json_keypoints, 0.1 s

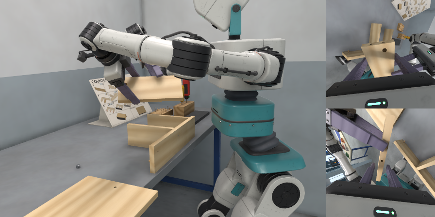R 356 35 319, -34 66 -67, 0 -71 -70, 42. L 440 75 292, -38 -66 -65, 0 -70 71, 100. Base. Camera 387 1010 420, -4 -98 -21, -100 5 -3
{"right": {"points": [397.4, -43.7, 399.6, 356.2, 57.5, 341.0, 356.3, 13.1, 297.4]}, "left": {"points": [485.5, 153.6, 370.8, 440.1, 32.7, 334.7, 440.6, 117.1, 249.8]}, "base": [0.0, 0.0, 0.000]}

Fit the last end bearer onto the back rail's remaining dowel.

{"right": {"points": [386.9, -23.5, 378.6, 345.8, 77.7, 320.0, 345.9, 33.4, 276.4]}, "left": {"points": [485.7, 153.9, 371.2, 440.1, 36.4, 332.0, 440.2, 113.7, 254.0]}, "base": [0.0, -0.1, 0.000]}
